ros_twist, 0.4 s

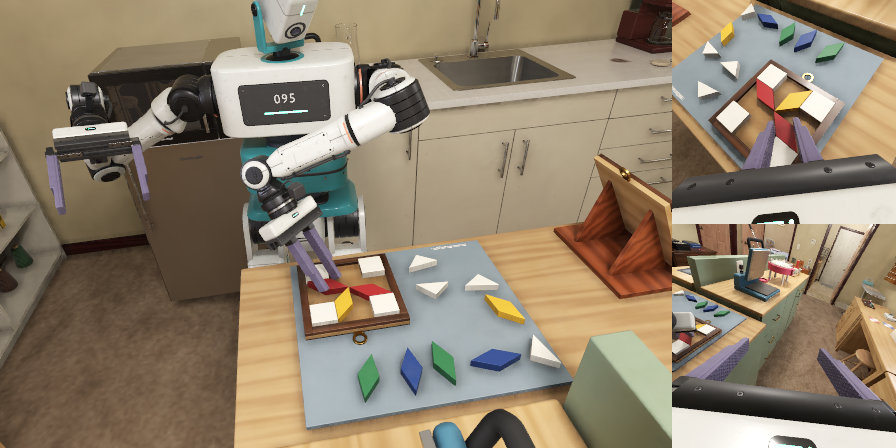R 433 -322 270, 84 31 -44, 40 -91 11, 128. L 451 71 51, 36 46 -81, 79 -61 0, 34. Base. Camera 1144 90 669, -82 1 -57, 5 100 -6

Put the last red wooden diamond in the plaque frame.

right_twist: {linear: {x: 0.000, y: 0.000, z: 0.000}, angular: {x: 0.00, y: 0.00, z: 0.00}}
right_gripper: {position: 0.128}
left_twist: {linear: {x: 0.000, y: 0.002, z: -0.001}, angular: {x: 0.00, y: 0.02, z: 0.02}}
left_gripper: {position: 0.049}
cmd_vel: {linear: {x: 0.000, y: 0.000}, angular: {z: 0.000}}
